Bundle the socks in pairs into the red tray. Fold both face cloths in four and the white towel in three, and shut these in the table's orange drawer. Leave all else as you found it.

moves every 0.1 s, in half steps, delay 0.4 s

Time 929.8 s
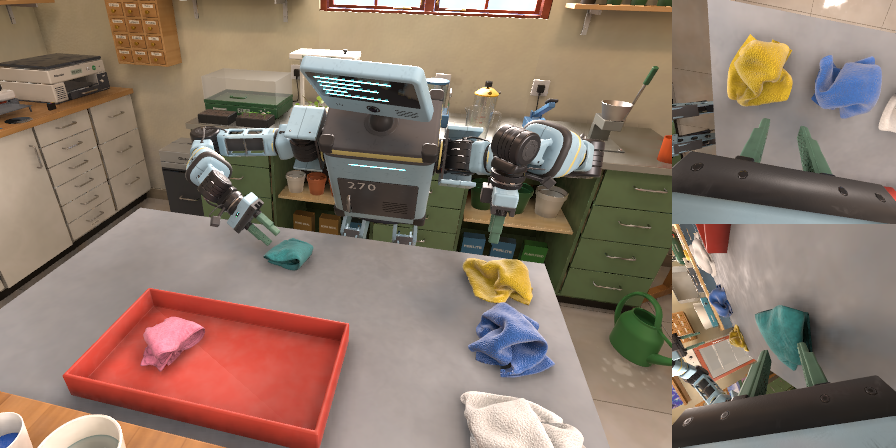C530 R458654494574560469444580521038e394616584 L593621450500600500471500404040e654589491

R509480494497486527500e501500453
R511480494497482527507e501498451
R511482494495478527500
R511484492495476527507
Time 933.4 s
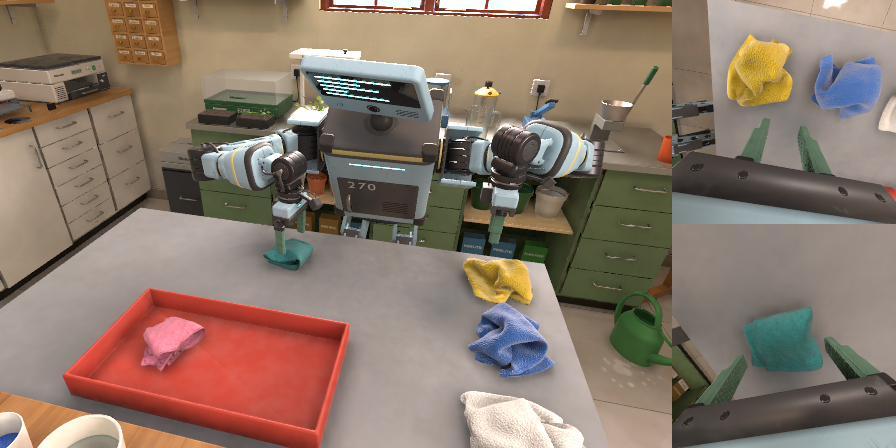C530 R473655488500600500464500407108e409612529 L593621450500600500471500404040e654589491

R500532500e497508505
R500526500
R500514500
hold
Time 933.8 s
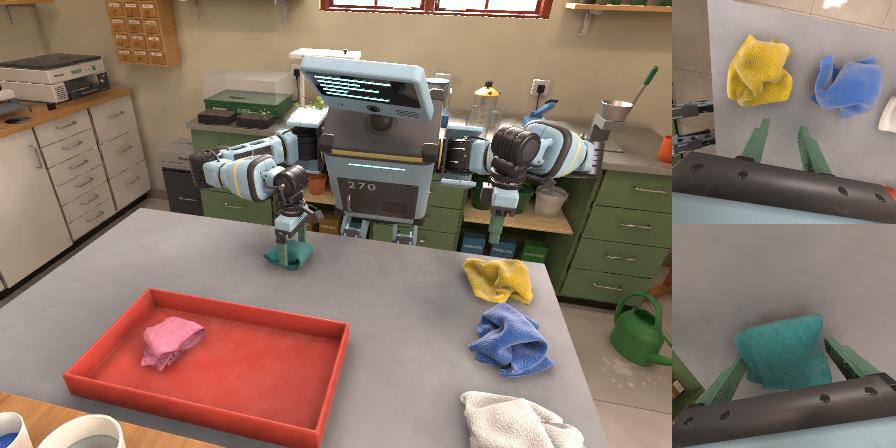C530 R473665488500600500465500406108e409618530 L593621450500600500471500404040e654589491

hold
hold
R500504500
hold
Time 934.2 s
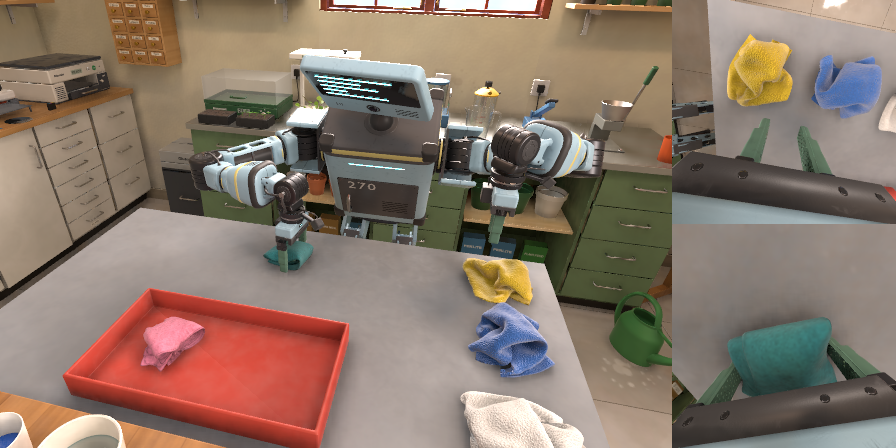C530 R473669488500600500465500406108e409619530 L593621450500600500471500404040e654589491

R500506500
hold
hold
R500504500498500500491
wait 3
R499504496498500500486
hold
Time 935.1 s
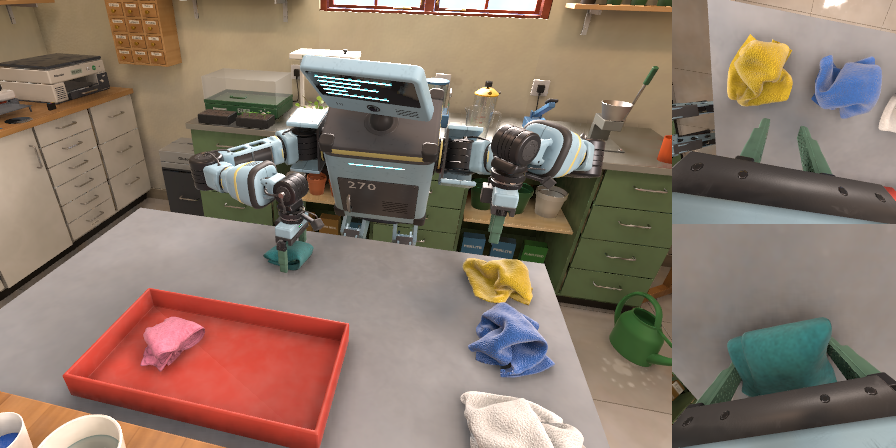C530 R473669488500600501465501406105e409619530 L593621450500600500471500404040e654589491

hold
hold
R498504498498500500490
R498504498498500500490
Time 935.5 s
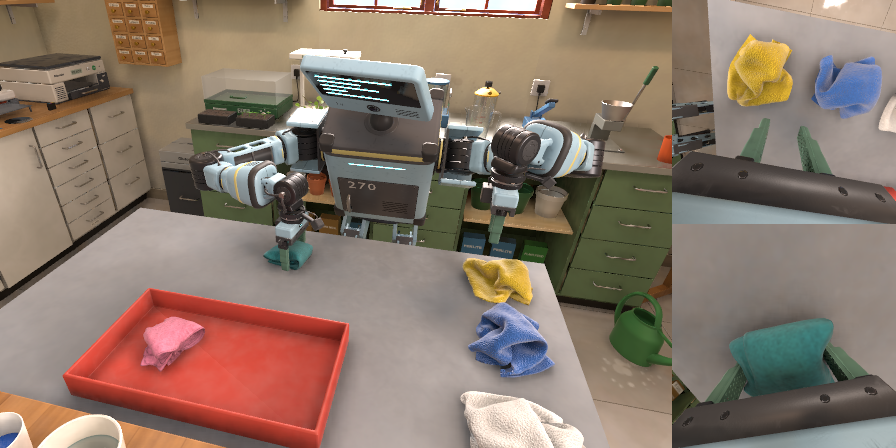C530 R473669488500600501465501406086e409619530 L593621451500600500471500404040e654589491

R498504498498500500493
hold
hold
hold
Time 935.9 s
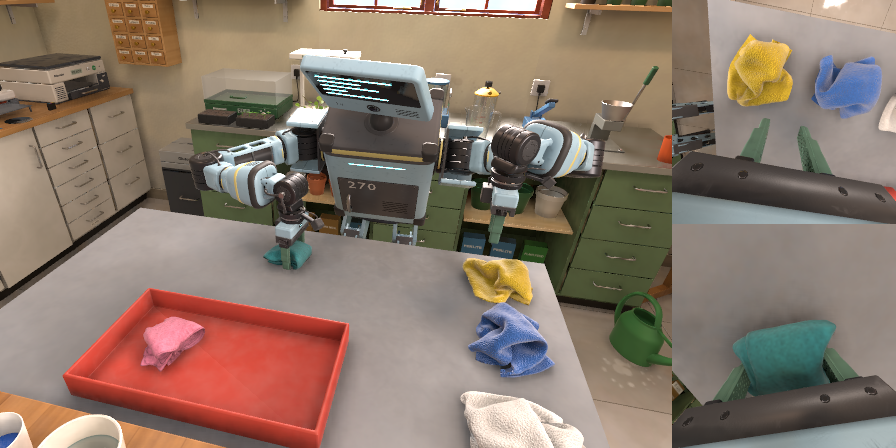C530 R473669488500600501465501406077e409619530 L593621451500600500471500404040e654589491

R499504496498500500490
R497504496498500500490
R500504498498500500492
hold
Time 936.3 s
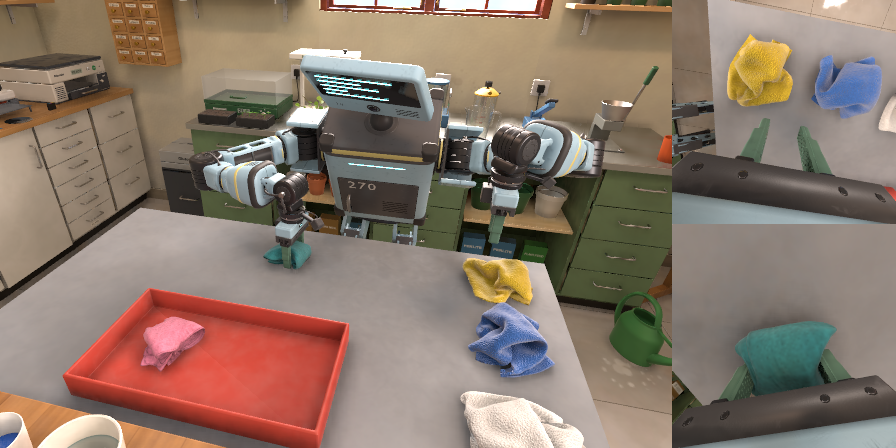C530 R473669488500600501465501406070e409619530 L593621451500600500471500404040e654589491

hold
R497504496
R497504496498500500490
R497504496498500500490
